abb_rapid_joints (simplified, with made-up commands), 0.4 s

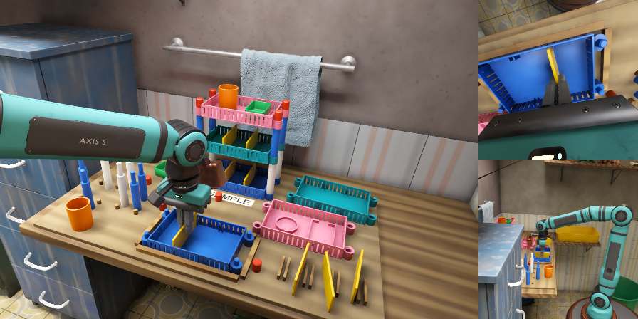R joints 13 -8 119 0 69 -27, 541 -110 52, 0 0 -100, -24 97 0, 4. Camera 111 -514 563, 75 46 -48, 55 -84 5
MoveAbsJ [12.9,-7.8,119.2,0.2,68.6,-26.9], v10, fine, tool0;
g_MoveTo 3.9;

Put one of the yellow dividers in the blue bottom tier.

MoveAbsJ [13.0,-7.8,119.2,0.2,68.6,-27.0], v10, fine, tool0;
g_MoveTo 19.4;
